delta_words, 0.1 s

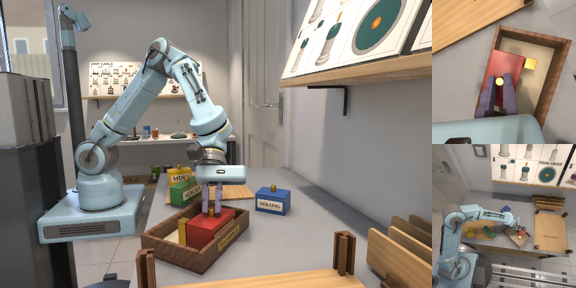R -21 216 517, -5 81 -58, -100 0 8, 13. Base. Camera 291, 0 16 99, 100 2 0

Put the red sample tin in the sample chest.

R left 1 open 16
